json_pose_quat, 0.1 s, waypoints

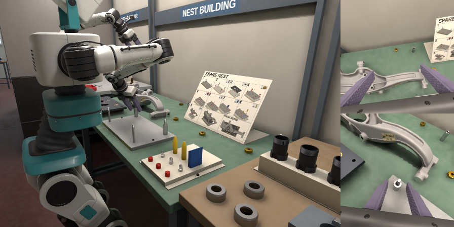R 383 147 49, 53 30 -80, 50 -87 0, 50. L 489 250 329, 62 0 -79, -1 -100 0, 128. Base. Camera -98 -931 384, 53 79 -30, 83 -55 0
{"right": {"position": [0.383, 0.147, 0.049], "rotation": [0.082, -0.915, -0.246, -0.309], "gripper": 0.050}, "left": {"position": [0.489, 0.250, 0.329], "rotation": [0.000, 0.945, -0.005, 0.327], "gripper": 0.128}, "base": [0.000, 0.000, 0.000]}

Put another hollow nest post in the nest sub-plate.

{"right": {"position": [0.370, 0.139, 0.111], "rotation": [0.086, -0.915, -0.245, -0.308]}, "left": {"position": [0.489, 0.249, 0.329], "rotation": [0.005, 0.945, -0.006, 0.326]}}
